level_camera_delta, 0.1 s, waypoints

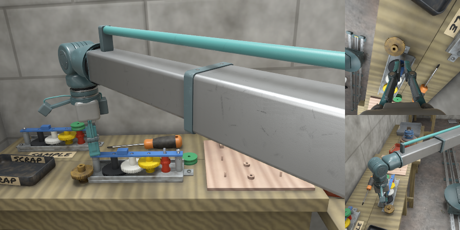R -214 316 635, 0 100 0, -32 0 95, 9. Base. Camera 381, -2 35 94, 100 5 0

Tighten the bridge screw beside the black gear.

R500500500500573500491 B500500500
